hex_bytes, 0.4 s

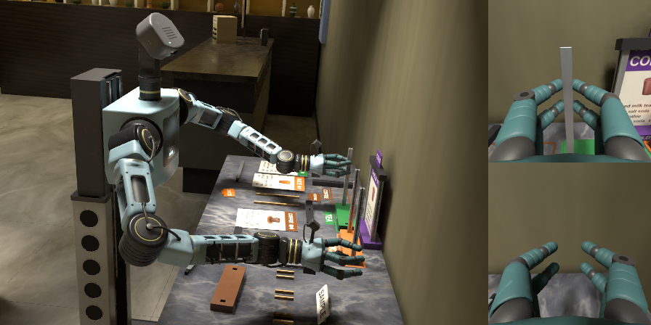R 303 620 1075, 99 3 -12, -12 -1 -99, 33, tips 18 -25 130, 19 25 131, -19 25 131, -19 -25 131. L 400 607 1708, 100 -1 -9, -9 4 -99, 6, tips 19 8 130, 19 -14 131, -19 -12 131, -19 10 130. Base. Camera 782, 2 34 94, 100 -5 0

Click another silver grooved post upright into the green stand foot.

8017FB802800800800B368008008008008008008008008008008008008307F27FE800800800FFF800800800800800800800800800800800800800800800
